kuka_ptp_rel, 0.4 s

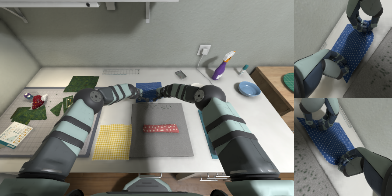R joints 91 0 25 53 11 -1 -27, 665 -85 130, 1 0 -100, 97 26 1, 7, tips 15 38 98, 17 55 103, 4 60 103, -10 63 102. L joints 88 0 41 51 25 5 -31, 656 49 130, 0 -1 -100, -99 16 0, 11, tips 14 -35 99, 18 -57 103, 3 -61 103, -11 -64 103. Torso joints 810. Base. Head 0 52. Camera 130 0 816, 61 0 -79, 0 -100 0

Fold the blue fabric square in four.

R: PTP_REL {A1 0.64, A2 0.51, A3 -0.03, A4 1.90, A5 -0.14, A6 1.11, A7 0.08}
R: GRIP(16.3)
R: SET_thumb({thumb_x -2.6, thumb_y -24.4, thumb_z 10.2})
R: SET_index({index_x 0.3, index_y 11.0, index_z 3.4})
R: SET_middle({middle_x 0.0, middle_y 3.6, middle_z 1.6})
R: SET_ring({ring_x 0.0, ring_y -1.5, ring_z 0.0})
L: PTP_REL {A1 0.37, A2 0.59, A3 0.04, A4 1.79, A5 -0.07, A6 1.09, A7 0.32}
L: GRIP(30.7)
L: SET_thumb({thumb_x -2.7, thumb_y 25.0, thumb_z 9.6})
L: SET_index({index_x 0.6, index_y -11.0, index_z 4.5})
L: SET_middle({middle_x 0.2, middle_y -4.0, middle_z 4.3})
L: SET_ring({ring_x 0.1, ring_y 2.5, ring_z -0.2})
